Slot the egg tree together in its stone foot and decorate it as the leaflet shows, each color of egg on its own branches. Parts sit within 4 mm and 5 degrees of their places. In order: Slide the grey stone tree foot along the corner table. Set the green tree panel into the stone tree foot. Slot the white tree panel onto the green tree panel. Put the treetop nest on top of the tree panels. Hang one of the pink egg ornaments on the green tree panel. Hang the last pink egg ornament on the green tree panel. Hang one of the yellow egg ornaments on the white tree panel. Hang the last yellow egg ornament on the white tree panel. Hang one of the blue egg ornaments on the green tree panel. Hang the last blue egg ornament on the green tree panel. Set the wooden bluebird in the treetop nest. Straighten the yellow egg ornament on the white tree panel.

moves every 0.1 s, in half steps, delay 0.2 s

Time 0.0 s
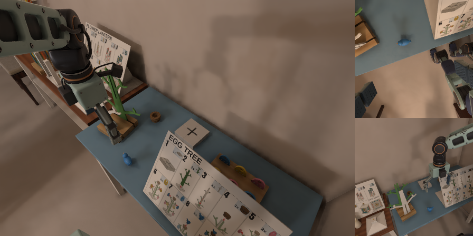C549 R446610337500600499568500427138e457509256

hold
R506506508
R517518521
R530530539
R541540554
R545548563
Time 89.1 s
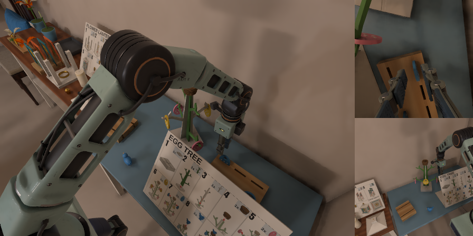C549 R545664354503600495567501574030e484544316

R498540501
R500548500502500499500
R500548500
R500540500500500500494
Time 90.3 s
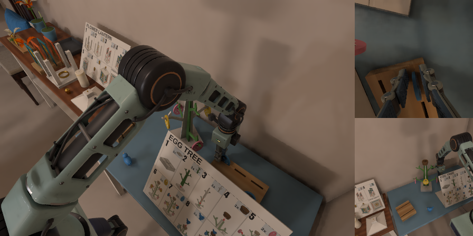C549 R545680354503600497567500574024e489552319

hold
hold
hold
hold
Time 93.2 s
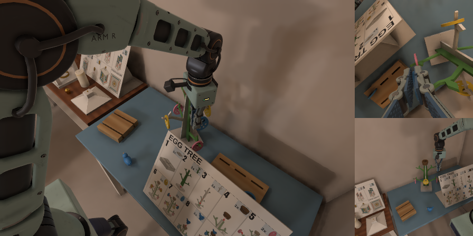C549 R514625354501600500465501594005e462517294

hold
R497500508501500502500
R493502519
R491504524
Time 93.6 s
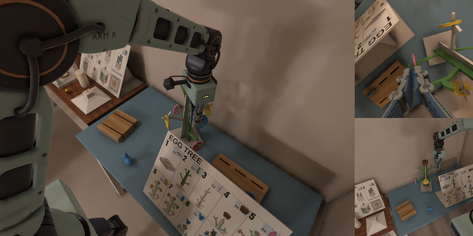C549 R514624355501600500465500594005e462517294

R491504524
R492508521
R494514516
R495516513
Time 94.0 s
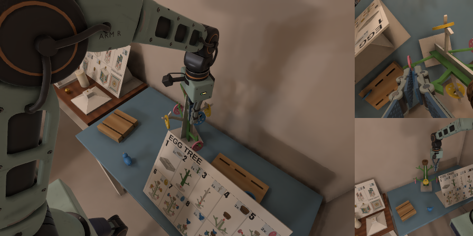C549 R513625360500600500465500594005e464519297

R496512511
R497508508
R497506508
R498502505
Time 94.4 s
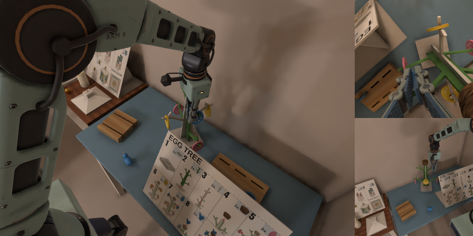C549 R512628363500600500465500594005e465520299

hold
R500500500
R500500500501500502516
hold
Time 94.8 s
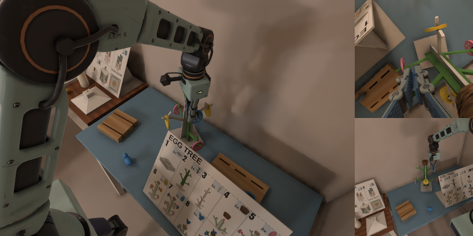C549 R511628363500600500465500594005e465520299

hold
hold
hold
hold
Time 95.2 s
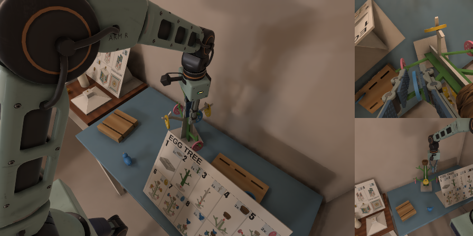C549 R511628363499600501465499594022e465520299

R500478500
R500454500
R503430496500504500500
R510422489500510500508
R532446469500520500500
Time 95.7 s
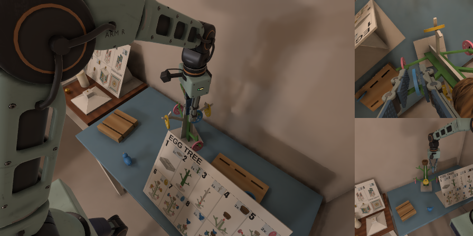C549 R511622363499600501465499594022e463518297

R554480450500530500500
R564514443498534501500
R564532443498534501500
R560542445500534500500e521508501
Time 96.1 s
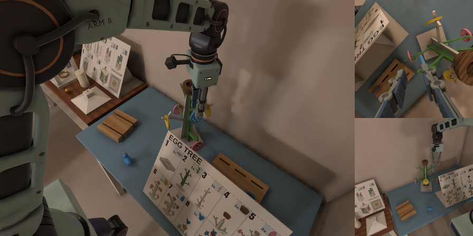C549 R517612357500600501479499598030e462517293

R557544447500536500500
R556542449499536498500
R556544449499536498500
R554544450500534500500
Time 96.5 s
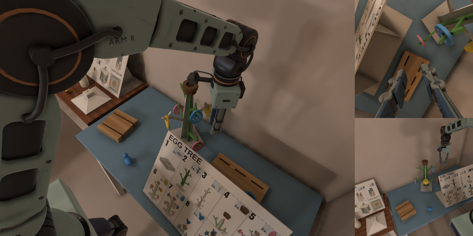C549 R532622344499600501508500600030e469520293

R554548450500534500500
R556548449499534498500
R557550448499534498500
R557556448502532499500
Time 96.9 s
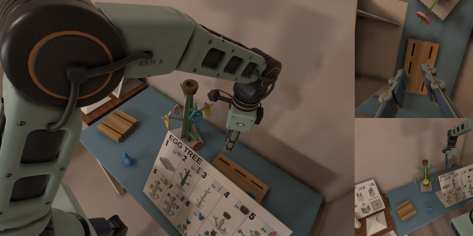C549 R544632333499600500534500594030e476524293

R557564447502532499500
R554570450499528498500
R547576458499524498500
R535576470500518500500
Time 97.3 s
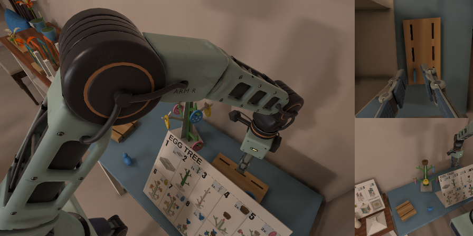C549 R555642323499600501554500584030e484529293

R520568482500514500500
R507554492501508497500
R502540499501504497500
R500520500
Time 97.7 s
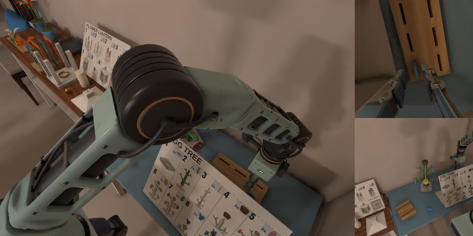C549 R562659316499600500566501576030e494539293

hold
R500500500
hold
R500502500
